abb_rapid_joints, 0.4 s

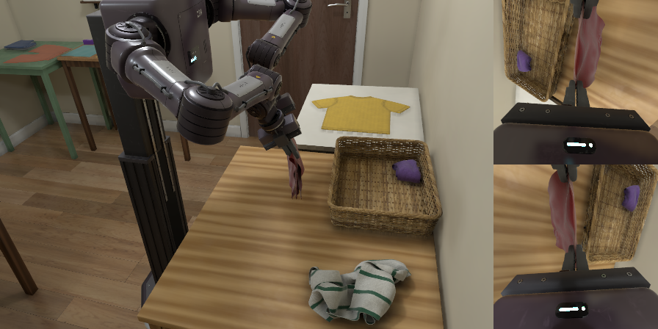R joints 76 36 -98 121 -60 -38 55, 409 -25 198, 37 25 -89, 86 26 43, 3. L joints 80 31 -105 129 -84 -46 115, 372 93 199, 45 -1 -89, -86 -26 -43, 3. Torso joints 824. Base. Camera 620 -1000 820, -29 79 -54, 95 30 -8
T_ROB_R: MoveAbsJ [75.6,36.4,-98.3,121.4,-60.3,-37.9,55.4], vmax, fine, tool0;
T_ROB_R: g_MoveTo 3.0;
T_ROB_L: MoveAbsJ [80.2,31.1,-105.2,129.2,-83.5,-46.1,114.8], vmax, fine, tool0;
T_ROB_L: g_MoveTo 2.6;
Set_torso [823.8];
Set_base [0.0,0.0,0.0];

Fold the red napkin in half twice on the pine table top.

T_ROB_R: MoveAbsJ [81.7,39.4,-93.9,120.6,-60.3,-28.3,45.5], vmax, fine, tool0;
T_ROB_R: g_MoveTo 5.8;
T_ROB_L: MoveAbsJ [100.6,21.0,-112.3,130.1,-83.7,-30.0,133.8], vmax, fine, tool0;
T_ROB_L: g_MoveTo 0.5;
Set_torso [821.7];
Set_base [0.0,0.1,0.0];
